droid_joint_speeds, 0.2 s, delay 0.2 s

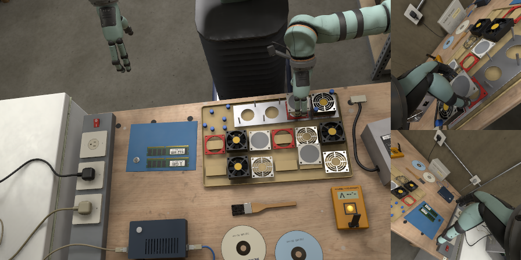R joints 121 86 -70 114 -118 108 -158, 447 -233 1245, 0 0 -100, 100 0 0, 81, tips 13 -10 103, 18 89 104, 3 90 105. L joints 66 62 -58 131 79 -108 118, 457 160 950, 1 0 -100, -100 -5 -1, 57, tips 13 -3 104, 18 -73 105, 3 -74 105. Torso joints 238. Camera 932 75 1900, -38 -20 -90, -3 98 -20

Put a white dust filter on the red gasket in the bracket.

[0.00, 0.00, 0.00, 0.00, 0.00, 0.00, 0.00, 0.00, 0.000, 0.000, 0.000, 0.000, 0.000, 0.000, 0.000, 0.000, 0.000, -0.06, -0.02, -0.02, -0.03, -0.09, 0.05, 0.00, 0.50, 0.000, -0.036, -0.005, -0.001, 0.025, 0.000, 0.000, 0.008, 0.000, 0.000]
